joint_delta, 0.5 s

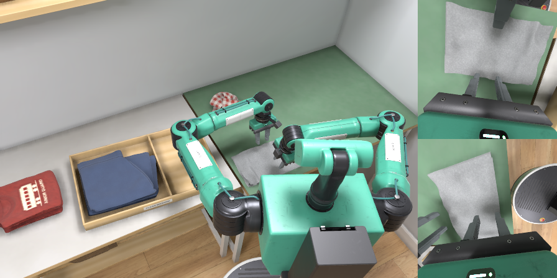R joints 87 23 -96 119 -106 82 -16, 464 -6 853, 15 8 -99, -91 -38 -17, 36. L joints 81 24 -85 89 91 -89 -92, 590 49 852, -15 -9 -98, -41 91 -2, 37. Torso joints 557. Base. Camera -506 367 2166, 64 -4 -76, -4 -100 3

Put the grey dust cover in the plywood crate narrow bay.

R482547520507490509673500 L503449499445497491498500 B500500500
